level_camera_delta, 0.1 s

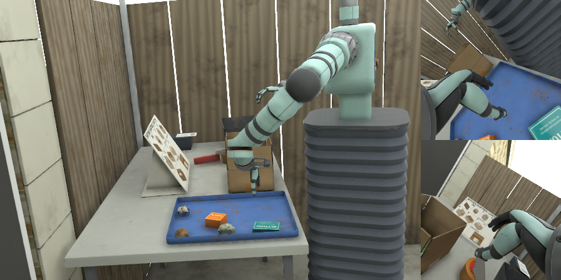R 229 372 2017, -49 82 -32, -85 -53 -7, 52, tips 13 7 104, 18 71 105, 3 72 105. L 108 531 1364, 7 100 5, -23 6 -97, 57, tips 13 -7 105, 17 -77 107, 4 -77 105. Base. Camera 660, -2 25 97, 100 8 0

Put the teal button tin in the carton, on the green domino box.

R500500500500500500499t500500500i500499500m500499500 L505530452497501505486t501498499i500502500m500501500 B500500500
